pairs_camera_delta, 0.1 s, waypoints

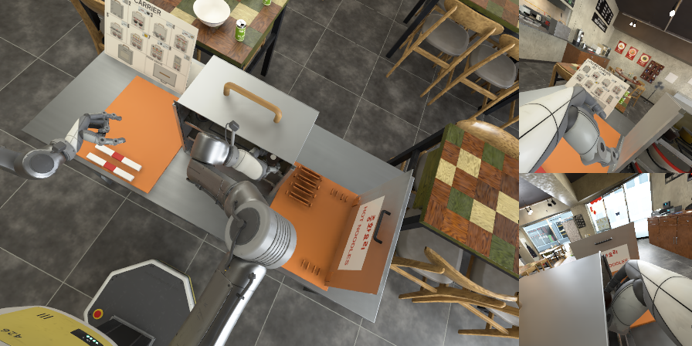R 39 -45 869, 52 -22 83, 64 75 -20, 22, tips 14 24 134, 17 76 135, 7 48 68, -11 47 60. L -445 -140 830, 76 -6 65, 31 91 -27, 40, tips 12 -12 134, 16 -90 136, 7 -47 80, -11 -43 71. Base. Camera 1077, 17 -33 -93

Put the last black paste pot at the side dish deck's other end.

R: position x=+23 y=-21 z=+18 rotation rx=+0.4 ry=+0.1 rz=+0.1 grip=-15 thumb thumb_x=+3 thumb_y=+21 thumb_z=-5 index index_x=+2 index_y=-21 index_z=-5 middle middle_x=+0 middle_y=+0 middle_z=+0 ring ring_x=+0 ring_y=+0 ring_z=+0 | L: position x=+0 y=+0 z=+0 rotation rx=+0.0 ry=+0.1 rz=+0.0 thumb thumb_x=+0 thumb_y=+1 thumb_z=+0 index index_x=+0 index_y=-1 index_z=+0 middle middle_x=+0 middle_y=+0 middle_z=-1 ring ring_x=+0 ring_y=-1 ring_z=+0 | base forward=+0 left=+1 turn_left=+0.0
